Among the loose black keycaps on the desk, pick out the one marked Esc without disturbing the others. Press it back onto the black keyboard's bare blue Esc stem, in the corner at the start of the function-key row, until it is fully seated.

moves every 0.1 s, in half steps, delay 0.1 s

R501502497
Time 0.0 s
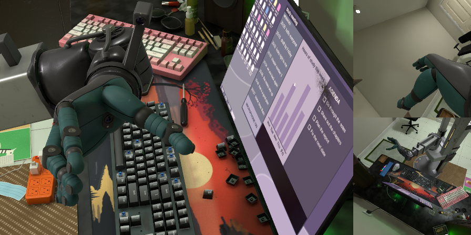C540 R485587337557501418421473445093t515490622i521603619m504605623r487605619l472601598e453604394

Rm500499500
Ri498500500m500485501r500493502l500498501
Ri496500500m500461494r500464501l501481507
Ri495500500m501442477r501442485l504457503
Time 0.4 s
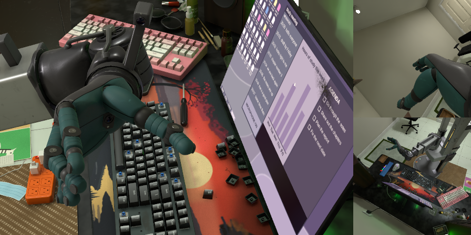C540 R485587337557501418421473445093t515490622i520603619m504597624r487602621l472600599e453604394

Rm502448466r503438464l509439482
Rm502469470r504460461l509451468
Ri499500500r503483471l507473470
Rm501497493r501497489l503492483
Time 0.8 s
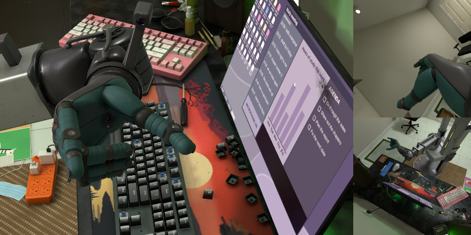C540 R485587337557501418421473445066t515490622i516603619m506538591r491534587l480537582e453604394

Rr500499494
R504510509501496502500t500504500i500497501r500499497l501499497
R511520528503488508500t500508500i500494502
R521532546505480511500t500510500i499491503
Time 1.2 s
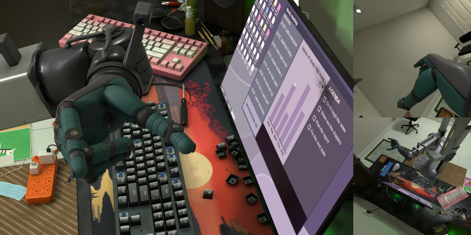C540 R486588338559502419422473443062t515492622i516602619m506537587r491532579l481532571e453605394

R526540559505474516500t500511500i499490503
R531548570508470519500t500511500i500489502
R533554574509468521500t500511500i500489502
R535558575510468522500t500510500i500489501
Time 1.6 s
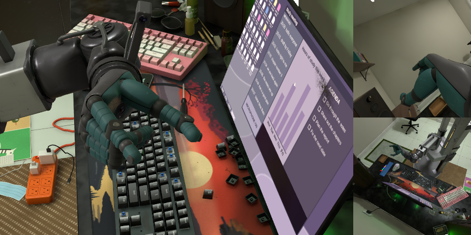C540 R492597353572513432438467429043t515505622i515589622m506537587r491531579l481532571e448609403

R532558575509468525500t500507500i500491501
R530560576509468525500t500506500i500491500
R529562574509470525500t500504500i500490500
R529562574509470525500t500505500i500492500
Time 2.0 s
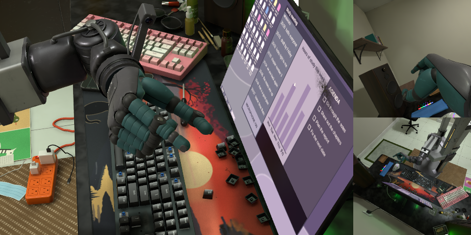C540 R499609370582529450462463415027t515515622i515577623m506537587r491531579l481532571e443613412

R527562575507468526500t500506500i500494500
R525562575509468528500t500508500i500495500
R523564576509470528500t500508500
R521564577507470526500t500503500
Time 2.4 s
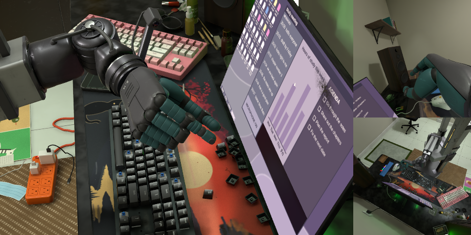C540 R505623387583547470488464408016t515522622i515569623m506537587r491531579l481532571e440617420

R521564577509468525500t500504500
R520564578509468525500t500503499i500496499r500500499
R517564577507468526500t501508498i501491499m500498497r500499497l501500498
R513562579507468526500t500502500i500501500m500499500r500500499l501500500
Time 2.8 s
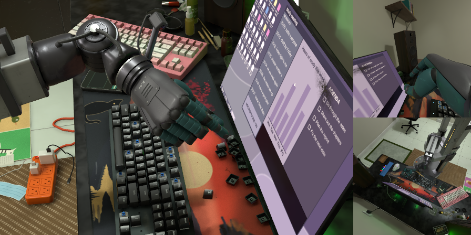C540 R509637404577563491514469406010t515527622i515566623m506537587r491531578l481532571e440620426

R513562579506468524500
R513562579508466523500r500500501
R512564581508466523500
R510562582508466523500m500501500
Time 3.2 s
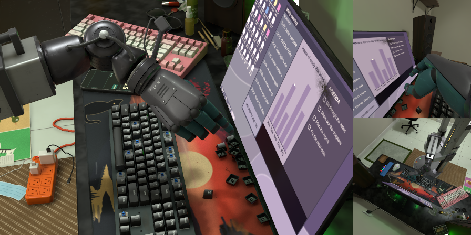C540 R511650423565575511541478411009t515528622i515568623m506536587r491531578l482532570e441623431

R510562582509466521500
R509562580510466520500
R509562573509468518500
R508556557507476515500
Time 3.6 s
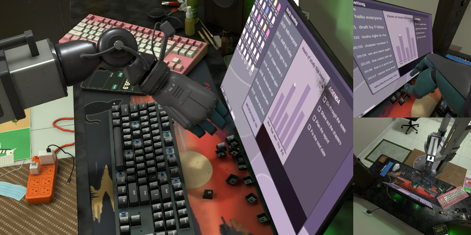C540 R513663441549582529563490423009t515528622i515568623m506537587r491531578l482532570e444628436

R508550538507482510500
R506536520
hold
hold
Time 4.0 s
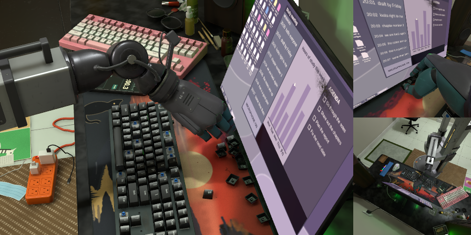C540 R514672449541584536571496430009t515528622i515568623m506537587r491531578l482532570e448634439

hold
hold
hold
R501504497
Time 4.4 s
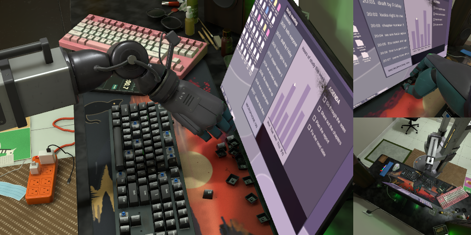C540 R514672449541584537571496430009t515528622i515568623m506537587r491531578l482532570e448634439

hold
hold
R502502496500498500500
R511510491
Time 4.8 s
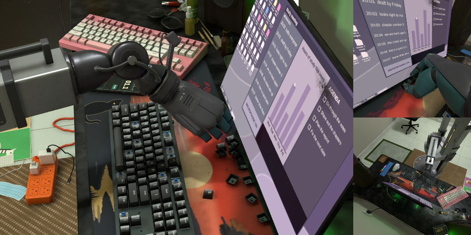C540 R514672449541584537571496430009t515528622i515568623m506537587r491531578l482532570e448634439

R517520486
R519524485501500502500
R516524487
R510520493
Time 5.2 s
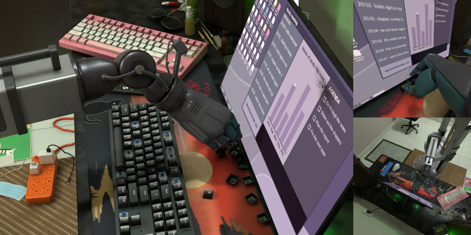C540 R517676447540584537572497430009t515528622i515568623m506537587r491531578l482532570e451636437

R505516497
R501512497
hold
R499504498
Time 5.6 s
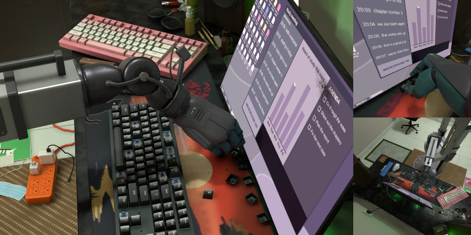C540 R518679446540584537572497430009t515528622i515568623m506537587r491531578l482532570e452639436

hold
hold
hold
R501504497
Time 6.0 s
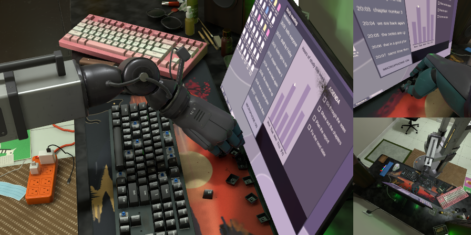C540 R518679446540584537572497430009t515528622i515568623m506537587r491531578l482532570e452639436

R500510500
R500512500499500498500
R500512500
R499510498500500500500
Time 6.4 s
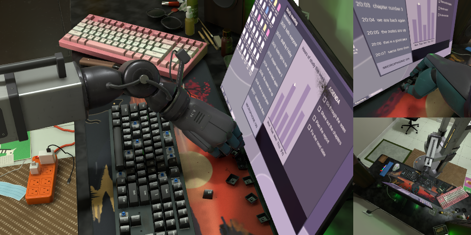C540 R518681446540584537572496430009t515528622i515568623m506537587r491531578l482532570e452640437

R501508497
R501506497
R501506497
hold
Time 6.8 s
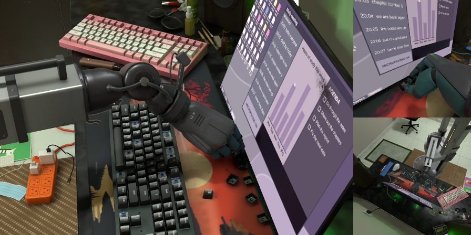C540 R518682446540584537572496430009t515528622i515568623m506537587r491531578l482532570e452641437

R499504498
hold
hold
hold
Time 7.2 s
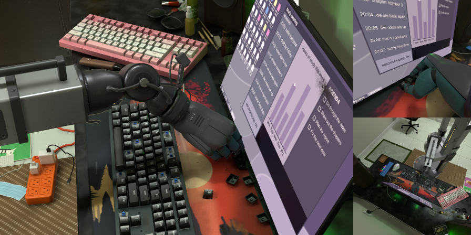C540 R518682446540584537572496430009t515528622i515568623m506537587r491531578l482532570e452642437

Rt500504500i500496500
Rt500506500i501494499
hold
Rt499505500
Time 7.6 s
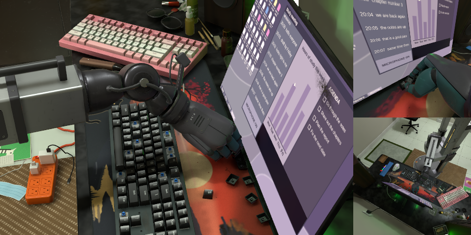C540 R518682446540584537572496430003t515532622i516564622m506537587r491531578l482532570e452642437

Rt500501499i499504500
Rt500504498i499500500m500499498r500500497l501500498
Ri500499500m500498496r500499496l501500497
Ri500498500m500498496r500499496l501499497
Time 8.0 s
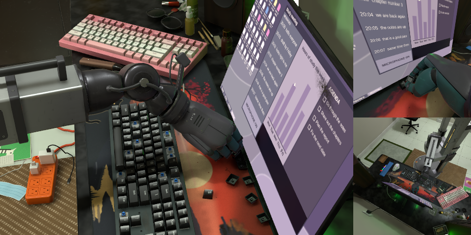C540 R518682446540584537572496430001t515534621i515565622m507536586r491531577l482532569e452642437

Rm500498496r500499496l501499497
Rm500499496r500499496l501500497
Rm500499496r500499496
R501500497
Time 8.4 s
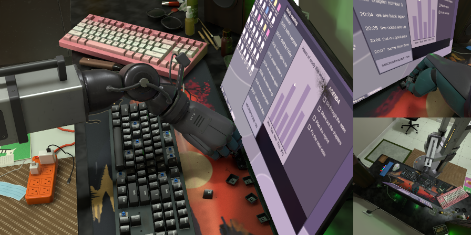C540 R518682446540584537572496430000t515535621i515565623m507534581r492530573l482531565e452642437

R501498497r500500497l501500499
R499494498
R499492498t500502500
R499490498i500499500
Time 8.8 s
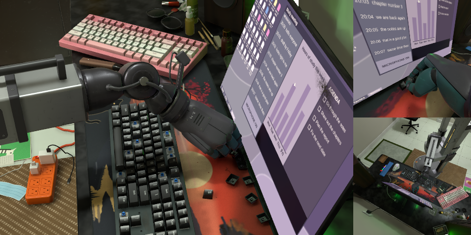C540 R518681446540584537572496430000t515536621i516564622m507534579r492530571l483531563e452641437

R499488498
R499490498t500499501i500502500m500503508r499502507l500501508
Rt499502501i500499500
Ri500498500
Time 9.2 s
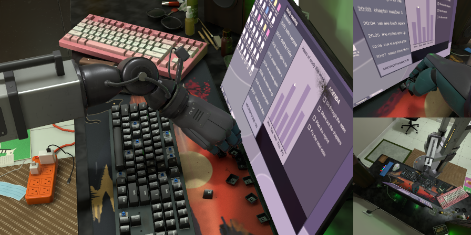C540 R518679446540584537572496430000t515537621i516564622m507535583r492530574l482531567e452639437

Rt500503500i500499500l500501502
Rt500504500i500498500
Rt500504500i501496499
Rt500504500
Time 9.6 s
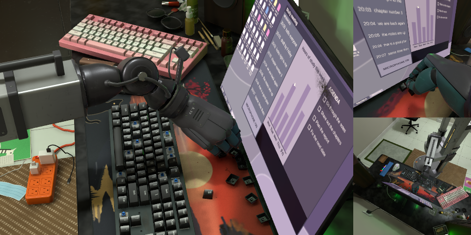C540 R518679446540584537572496430000t515539622i516562622m507537587r491532578l482532570e452639437

Rt500504500
Ri499505501
hold
hold
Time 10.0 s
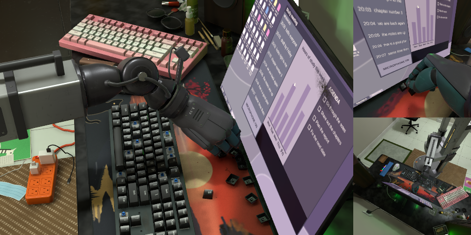C540 R518679446540584537572496430000t515540623i516561622m506537587r491532578l482532570e452639437

Ri500499500
Ri501496499
Ri501495499
Rt499502499
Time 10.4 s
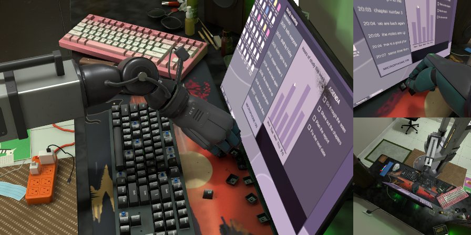C540 R518679446540584537572496430000t515540623i516561622m506538587r491532578l482532570e452639437

Rt499493499i499502501
Rt500490499i499506501
Rt500489499i499508501
hold
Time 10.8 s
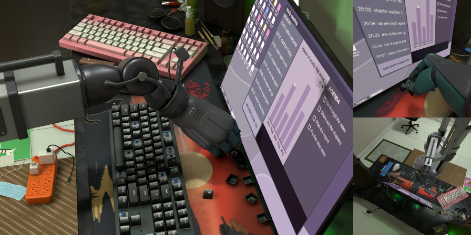C540 R518679446540584537572496430001t515534622i516563622m507537587r491532578l482532570e452639437

hold
Rt500498500
hold
hold
